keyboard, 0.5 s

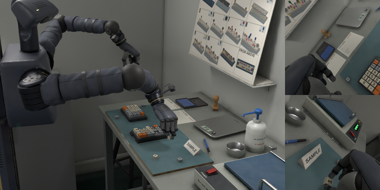R 120 727 1408, 8 99 -10, 55 -12 -82, 6, tips 15 31 124, 16 60 125, 7 44 73, -10 40 65, -22 39 58. L -57 571 1817, -8 100 0, -100 -8 -2, 11, tips 15 -28 125, 15 -65 126, 6 -44 74, -10 -40 66, -21 -39 59. Base. Camera 793, 0 36 93, 100 -1 0

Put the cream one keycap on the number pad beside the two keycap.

R> a104 r1 w94 i1 e10 x1 L> x1
